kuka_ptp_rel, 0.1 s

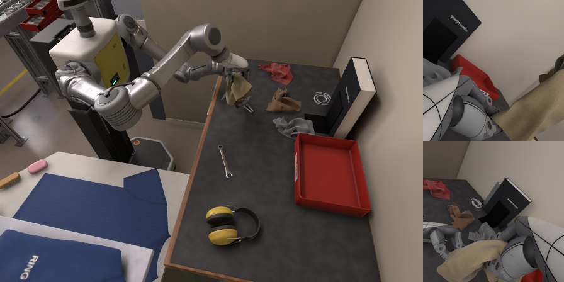R joints 95 56 -65 100 80 -75 47, 715 -117 1223, 0 0 -100, 93 36 0, 0, tips 19 50 132, 25 60 135, 6 58 134, -11 56 130. L joints 42 13 -18 96 61 -48 63, 726 -67 1085, -12 -98 -14, -99 12 0, 0, tips 17 -44 134, 26 -53 135, 6 -51 135, -11 -52 132. Torso joints 717. Base. Camera 788 -873 1820, -14 61 -78, 98 21 -1

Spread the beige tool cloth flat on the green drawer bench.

L: PTP_REL {A1 -0.08, A2 0.64, A3 0.40, A4 0.38, A5 0.69, A6 -0.34, A7 -0.09}
L: GRIP(0.2)
